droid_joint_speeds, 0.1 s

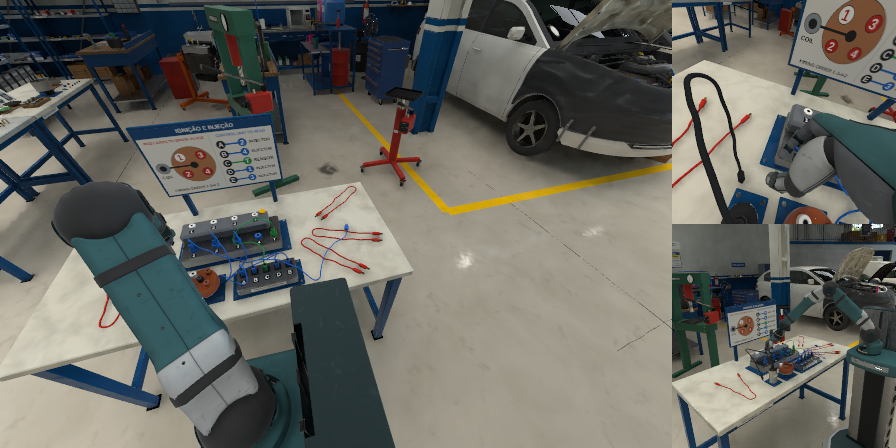R joints 61 38 97 14 45, 394 -531 973, 40 16 -90, -11 -97 -22, 13, tips 15 27 124, 15 67 126, 6 43 74. Torso joints 673. Base. Head -103 45. Camera -77 94 1628, -16 -69 -71, -98 22 0

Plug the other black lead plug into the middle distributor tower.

[-0.11, 0.40, -0.23, -0.19, 0.02, 0.87, 0.000, 0.000, 0.000, 0.000, 0.000, 0.000, 0.000, 0.000, 0.000, 0.000, 0.000, 0.000, 0.00, 0.00, 0.00]
